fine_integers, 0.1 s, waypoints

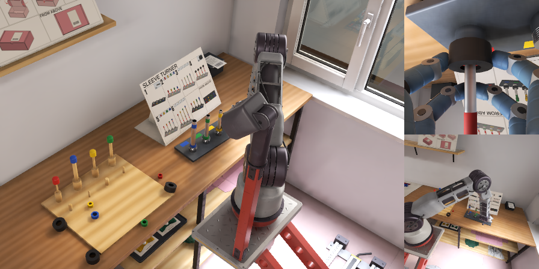R 705 -491 63, 64 -29 -71, 40 91 -1, 39, tips 17 -29 147, 18 27 145, -18 4 139, -18 -6 139. Base. Camera -217 962 1425, 45 -61 -65, -77 -64 6
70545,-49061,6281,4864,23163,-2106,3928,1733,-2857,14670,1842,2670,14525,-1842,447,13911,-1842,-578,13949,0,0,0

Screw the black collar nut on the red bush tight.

70585,-49122,6300,5050,23126,-2165,2543,1784,-1973,14368,1792,1452,14186,-1842,-53,13661,-1842,-28,13699,6,-68,2
